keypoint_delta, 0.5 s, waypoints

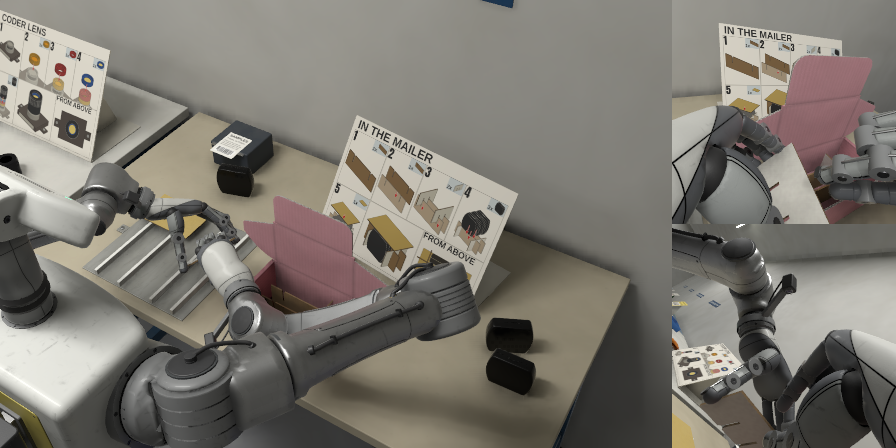R -249 1038 1024, -19 56 81, -46 -78 43, 11, tips 15 31 134, 17 69 135, 7 47 80, -11 43 71. L -264 1068 1063, 48 71 -52, -74 0 -68, 101, tips 9 10 133, 25 -107 136, 7 -107 135, -11 -108 131. Base. Camera 1257, -1 68 73, 100 1 0

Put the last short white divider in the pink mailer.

R495514520501502499497495503t500500500i499501500m500500500r500501499 L500500500510500510489500490t500489503i500505501m500503500r500501500 B500500500
